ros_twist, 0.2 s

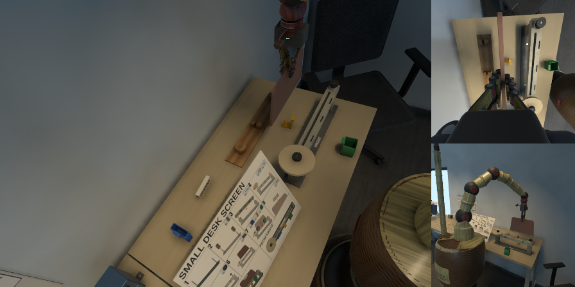R 580 -310 289, 2 -1 -100, -100 -1 -2, 8. Base. Camera 306 396 929, 43 -42 -80, -83 -53 -18

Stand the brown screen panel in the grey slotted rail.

twist: {linear: {x: -0.266, y: 0.042, z: 0.064}, angular: {x: 0.00, y: 0.01, z: 0.01}}
gripper: {position: 0.000}
cmd_vel: {linear: {x: 0.000, y: 0.000}, angular: {z: 0.00}}
